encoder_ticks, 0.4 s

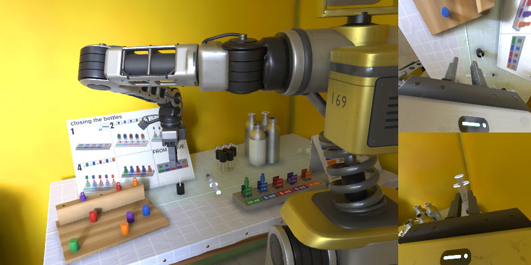R joints 10 55 -30 117 -35 -39 86, 539 -291 1045, 100 0 -2, 0 -100 0, 15. L joints 97 75 -122 110 -97 66 -61, 367 366 903, 0 0 -100, 99 -12 0, 30. Torso joints 474. Base. Camera -532 367 1293, 94 -9 -31, -11 -99 -4
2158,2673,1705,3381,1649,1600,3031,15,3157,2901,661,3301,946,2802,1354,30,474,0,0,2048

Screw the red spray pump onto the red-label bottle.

2158,2672,1705,3381,1649,1600,3031,0,3141,2961,690,3204,984,2808,1552,31,474,0,0,2048
